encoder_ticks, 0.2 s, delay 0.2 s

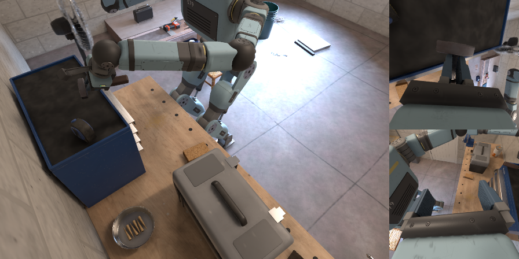R joints 73 22 -32 112 -70 75 -23, 448 -36 559, -18 92 -35, 95 26 19, 94. L joints 102 38 -90 62 -65 70 11, 807 290 405, 32 -51 -80, -28 -86 43, 12. Torso joints 362. Camera 902 957 924, -37 -48 -79, -79 61 0
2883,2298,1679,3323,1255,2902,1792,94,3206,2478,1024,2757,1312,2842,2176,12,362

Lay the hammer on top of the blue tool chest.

2883,2298,1679,3324,1256,2902,1791,94,3199,2313,991,2575,1222,2877,1914,0,362
